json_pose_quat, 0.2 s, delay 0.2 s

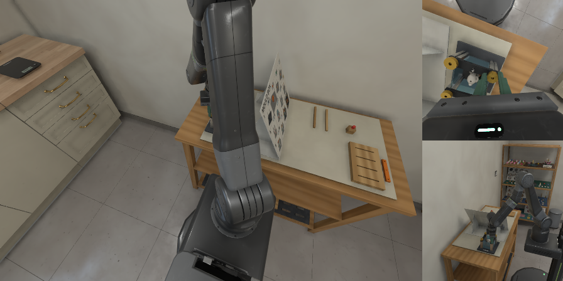R 433 218 125, 0 0 -100, -41 91 0, 23. Base. Camera -102 27 728, 53 20 -82, 35 -94 0
{"arm": {"position": [0.433, 0.218, 0.125], "rotation": [0.001, -0.209, 0.978, 0.000], "gripper": 0.023}, "base": [0.000, 0.000, 0.000]}

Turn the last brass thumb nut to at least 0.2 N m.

{"arm": {"position": [0.433, 0.217, 0.125], "rotation": [0.000, -0.093, 0.996, -0.001], "gripper": 0.000}}
